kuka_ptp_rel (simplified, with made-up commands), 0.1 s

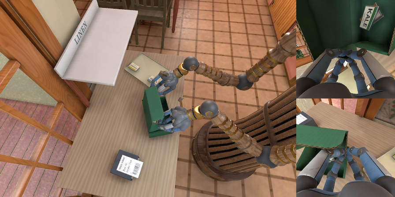R joints -10 6 4 116 16 -73 116, 738 -89 190, 70 35 -63, -7 -84 -54, 3, tips 0 -12 177, 11 1 177, 0 11 177, -11 -2 178. L joints -24 -1 1 124 -27 -78 72, 668 125 189, 76 15 -63, -31 -76 -57, 2, tips 0 11 178, 10 0 177, -3 -11 178, -13 1 178. Torso joints 499. Base. Camera 673 439 1079, 9 -47 -88, -99 -13 -3

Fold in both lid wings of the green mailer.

R: PTP_REL {A1 -0.10, A2 -3.29, A3 -0.11, A4 0.55, A5 0.58, A6 6.68, A7 -0.41}
R: GRIP(0.0)
R: SET_index({index_x 0.1, index_y -0.9, index_z -0.9})
R: SET_ring({ring_x -0.2, ring_y 1.4, ring_z -0.9})
L: PTP_REL {A1 -0.94, A2 -2.06, A3 -1.07, A4 -0.76, A5 -4.74, A6 3.51, A7 4.26}
L: GRIP(0.0)
